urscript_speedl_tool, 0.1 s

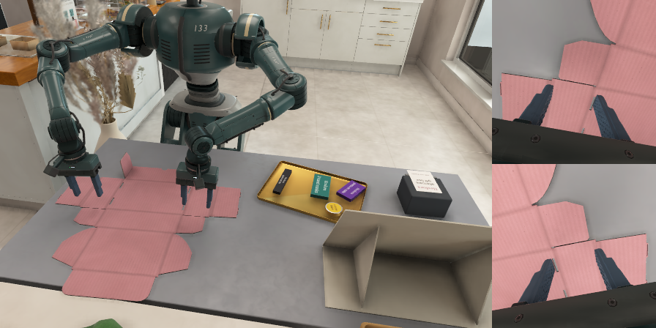R -451 661 811, 8 100 -1, -99 8 8, 60. L -124 663 779, -8 100 1, -99 -8 8, 60. Base. Camera 720, 2 56 83, 100 -3 0

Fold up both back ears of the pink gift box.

speedl(in_tool([0.062, 0.023, 0.084, 0.00, 0.00, 0.00]), a=5) # right
rq_move(116) # right
speedl(in_tool([0.059, -0.023, 0.085, 0.00, 0.00, 0.00]), a=5) # left
rq_move(115) # left
set_base([0.000, 0.000, 0.00])
